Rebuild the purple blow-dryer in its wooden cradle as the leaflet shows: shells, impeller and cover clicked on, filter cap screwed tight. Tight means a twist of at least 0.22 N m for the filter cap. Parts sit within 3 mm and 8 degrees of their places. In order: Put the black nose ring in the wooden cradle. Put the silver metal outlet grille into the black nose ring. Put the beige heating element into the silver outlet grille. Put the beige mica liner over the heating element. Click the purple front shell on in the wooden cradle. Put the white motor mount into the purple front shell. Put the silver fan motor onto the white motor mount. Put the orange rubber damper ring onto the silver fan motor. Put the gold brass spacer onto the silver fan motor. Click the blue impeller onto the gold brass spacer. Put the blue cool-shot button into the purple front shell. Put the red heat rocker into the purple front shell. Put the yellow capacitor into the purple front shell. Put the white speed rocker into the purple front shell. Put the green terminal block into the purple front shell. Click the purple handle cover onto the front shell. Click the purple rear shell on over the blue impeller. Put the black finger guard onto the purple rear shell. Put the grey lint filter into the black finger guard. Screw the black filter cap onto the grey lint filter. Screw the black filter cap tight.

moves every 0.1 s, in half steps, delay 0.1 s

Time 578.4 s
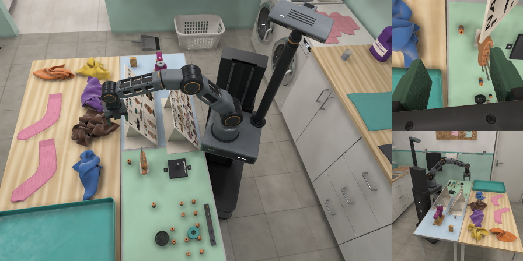C555 R426760441500600500592500539070e509695451

R511508481500498500500 B500500500
R520520456500496500500
R533532429500494500500
R543540413500492500500
R550544400500492500500
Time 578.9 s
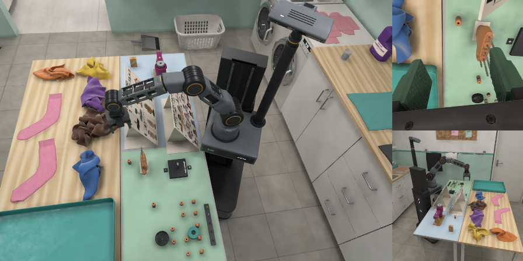C555 R433766428500600500590500543070e512693446

R552546395500492500500
R552548395500490500500
R552548395499490498500
R552550395497490499500
R552552395498490501500
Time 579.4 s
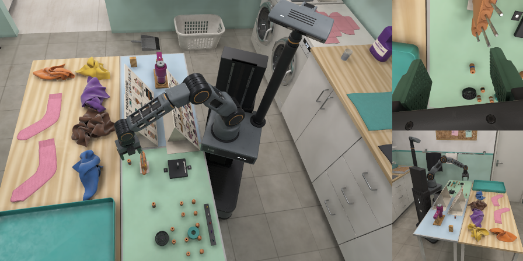C555 R447779400500600500586500551070e516694435

R551556398500492500500
R548560401500492500500
R546564402497492499500
R548564401497490499500
R548564401500490500500
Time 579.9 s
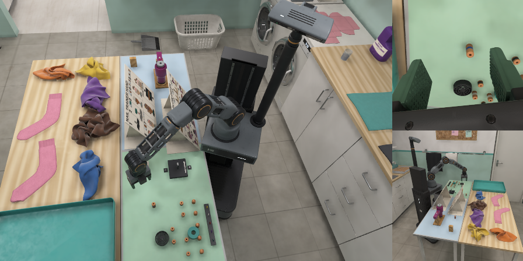C555 R460795373500600500582500558070e516701420

R548564401500492500500
R548566401498492501500
R546564402498492501500
R546564402498492501500
R547564404499492498500
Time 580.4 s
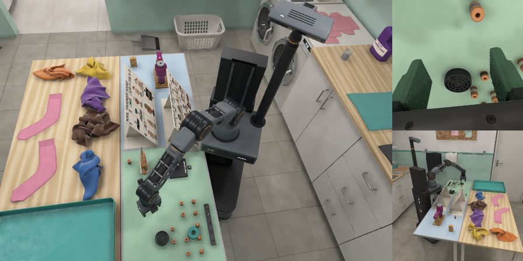C555 R473812347500600501577500564070e518717403

R544560410499492498500
R539554419498492501500
R531540437498494501500
R519526459
R508512480
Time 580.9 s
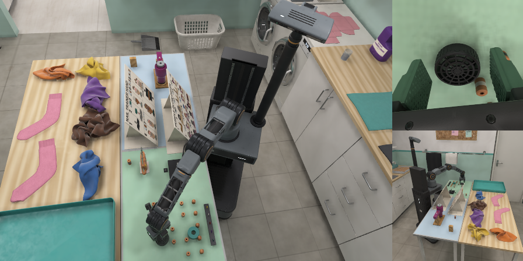C555 R483825328500600501573500568070e522736393

hold
hold
hold
R506506490
R515512481
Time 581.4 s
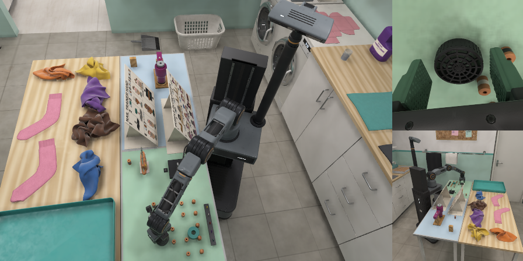C555 R483826327500600500573500568070e522737392

R513522482
R506530490
R501532497
R500528500
R500516500
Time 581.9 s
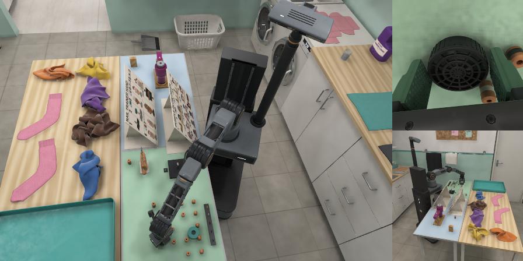C555 R485833325500600500573500568070e523745390

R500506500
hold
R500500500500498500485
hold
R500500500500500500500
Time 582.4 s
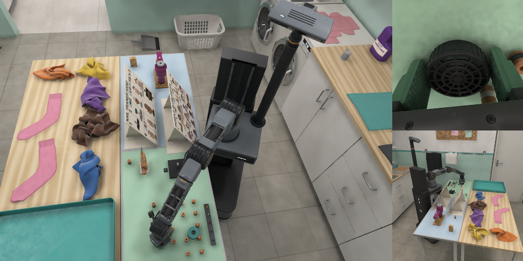C555 R485833325500600500573500569070e523745390

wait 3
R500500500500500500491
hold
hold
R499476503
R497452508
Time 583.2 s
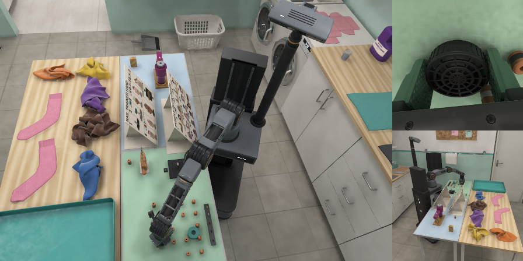C555 R485832325500600500573500568063e523744390

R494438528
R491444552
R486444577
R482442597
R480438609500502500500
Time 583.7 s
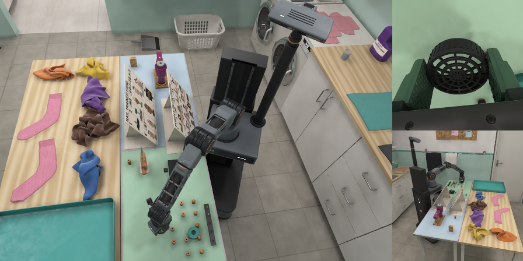C555 R482816340500600499573501568063e522719399

R480438614
R478438615
R478438615
R478438615
R478438615
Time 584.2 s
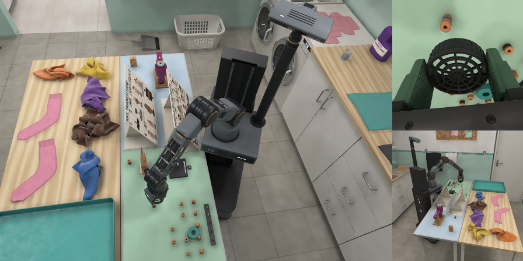C555 R477800371500600499574501568063e523697419

R478438615502502499500
R479438616
R478438615
R476440616503500501500
R476448620
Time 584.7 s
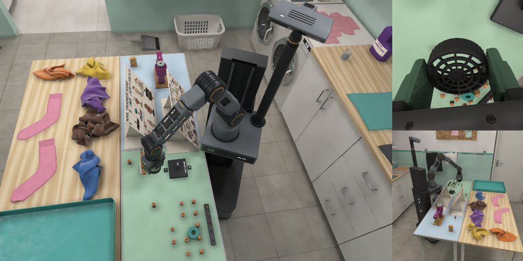C555 R471783401500600499574501567063e530684438

R475460623502502499500
R475474627
R474486628
R474490630503500501500
R474492630
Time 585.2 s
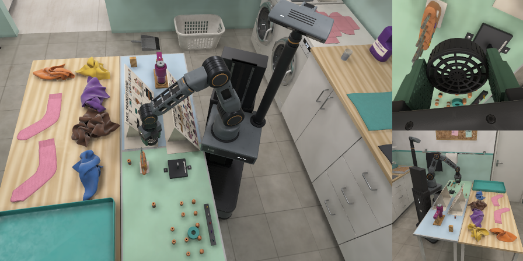C555 R465777431500600499575501566063e533680449

R474492633503502501500
R474492633
R473492631
R474492633502500499500
R474492633
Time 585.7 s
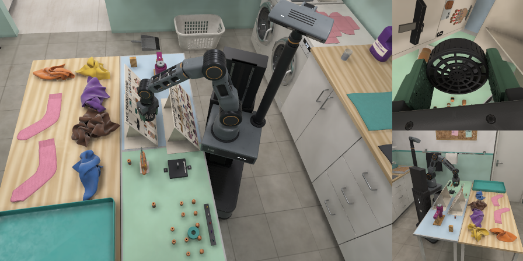C555 R458775469500600499576501566063e530681461

R474490633503502501500
R474490633
R474492630
R476494625502500499500
R477494613
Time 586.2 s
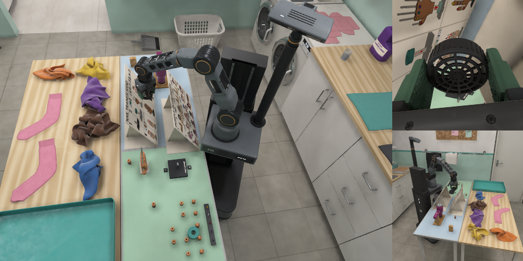C555 R452772502500600499576501565063e523686474

R481494586
R487496558
R494498528
R498500510500502500500
hold
